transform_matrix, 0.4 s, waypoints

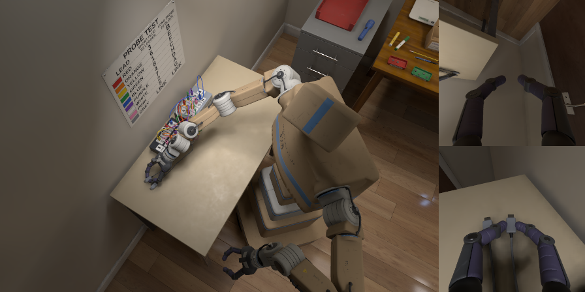R 677 -140 17, 75 28 -60, 35 -94 0, 11, tips 0 -16 145, 0 12 146. L 427 319 165, 67 -12 -73, 17 98 -1, 20, tips 0 18 146, 0 -18 147. Base. Camera 454 423 1389, -9 -42 -90, -97 23 -2
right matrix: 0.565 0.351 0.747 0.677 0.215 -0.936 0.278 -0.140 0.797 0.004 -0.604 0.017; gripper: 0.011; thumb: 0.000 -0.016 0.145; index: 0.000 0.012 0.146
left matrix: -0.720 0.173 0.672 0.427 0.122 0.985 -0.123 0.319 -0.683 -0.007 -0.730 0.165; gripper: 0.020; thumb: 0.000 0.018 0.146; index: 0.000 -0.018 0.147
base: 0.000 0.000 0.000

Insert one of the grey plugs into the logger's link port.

right matrix: 0.379 0.539 0.753 0.669 0.500 -0.803 0.323 -0.154 0.779 0.254 -0.573 0.082; gripper: 0.000; thumb: 0.000 -0.004 0.140; index: 0.000 -0.005 0.138
left matrix: -0.720 0.173 0.672 0.427 0.122 0.985 -0.122 0.319 -0.683 -0.006 -0.730 0.165
base: 0.000 0.000 0.001
